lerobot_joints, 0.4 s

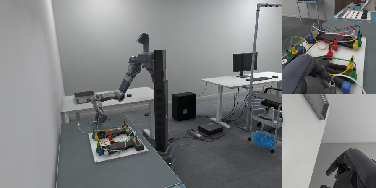R joints 94 42 -37 136 50 -105 -42, 322 -446 1075, 20 -61 -77, 95 31 0, 12, tips 15 28 124, 15 65 126, 6 44 74, -10 40 67, -21 39 60. L joints 48 39 32 60 -65 -69 112, 173 773 842, 5 57 -82, 98 -17 -6, 0, tips 14 -37 125, 16 -59 126, 7 -45 64, -10 -43 58, -22 -42 52. Torso joints 580. Base. Camera -679 2016 1451, 35 -90 -25, -93 -35 -4
{"right_j1.pos": 93.7, "right_j2.pos": 42.4, "right_j3.pos": -36.7, "right_j4.pos": 136.0, "right_j5.pos": 49.8, "right_j6.pos": -104.9, "right_j7.pos": -42.0, "right_grip.pos": 12, "right_thumb_x.pos": 15.0, "right_thumb_y.pos": 27.8, "right_thumb_z.pos": 124.3, "right_index_x.pos": 15.4, "right_index_y.pos": 65.0, "right_index_z.pos": 125.6, "right_middle_x.pos": 6.2, "right_middle_y.pos": 44.2, "right_middle_z.pos": 74.5, "right_ring_x.pos": -10.1, "right_ring_y.pos": 40.1, "right_ring_z.pos": 66.6, "right_little_x.pos": -21.2, "right_little_y.pos": 38.8, "right_little_z.pos": 59.5, "left_j1.pos": 48.4, "left_j2.pos": 38.8, "left_j3.pos": 32.2, "left_j4.pos": 60.5, "left_j5.pos": -65.1, "left_j6.pos": -69.0, "left_j7.pos": 112.2, "left_grip.pos": 0, "left_thumb_x.pos": 14.3, "left_thumb_y.pos": -37.2, "left_thumb_z.pos": 124.6, "left_index_x.pos": 16.4, "left_index_y.pos": -59.2, "left_index_z.pos": 126.0, "left_middle_x.pos": 6.6, "left_middle_y.pos": -44.9, "left_middle_z.pos": 64.4, "left_ring_x.pos": -10.5, "left_ring_y.pos": -42.7, "left_ring_z.pos": 57.6, "left_little_x.pos": -21.6, "left_little_y.pos": -41.6, "left_little_z.pos": 52.3, "t1.pos": 580.0, "forward.pos": 0.0, "left.pos": 0.0, "turn_left.pos": 0.0}

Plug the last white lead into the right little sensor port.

{"right_j1.pos": 93.7, "right_j2.pos": 42.5, "right_j3.pos": -36.7, "right_j4.pos": 136.0, "right_j5.pos": 49.8, "right_j6.pos": -104.9, "right_j7.pos": -42.0, "right_grip.pos": 12, "right_thumb_x.pos": 15.0, "right_thumb_y.pos": 28.0, "right_thumb_z.pos": 124.3, "right_index_x.pos": 14.5, "right_index_y.pos": 65.4, "right_index_z.pos": 124.9, "right_middle_x.pos": 6.1, "right_middle_y.pos": 44.0, "right_middle_z.pos": 74.2, "right_ring_x.pos": -10.1, "right_ring_y.pos": 40.1, "right_ring_z.pos": 66.3, "right_little_x.pos": -21.0, "right_little_y.pos": 38.7, "right_little_z.pos": 59.5, "left_j1.pos": 48.4, "left_j2.pos": 38.3, "left_j3.pos": 31.7, "left_j4.pos": 59.8, "left_j5.pos": -66.0, "left_j6.pos": -68.4, "left_j7.pos": 113.5, "left_grip.pos": 0, "left_thumb_x.pos": 16.3, "left_thumb_y.pos": -49.7, "left_thumb_z.pos": 120.6, "left_index_x.pos": 17.4, "left_index_y.pos": -47.2, "left_index_z.pos": 122.0, "left_middle_x.pos": 6.6, "left_middle_y.pos": -44.9, "left_middle_z.pos": 64.4, "left_ring_x.pos": -10.5, "left_ring_y.pos": -42.7, "left_ring_z.pos": 56.6, "left_little_x.pos": -21.1, "left_little_y.pos": -40.8, "left_little_z.pos": 52.0, "t1.pos": 580.0, "forward.pos": -0.1, "left.pos": 0.0, "turn_left.pos": 0.0}
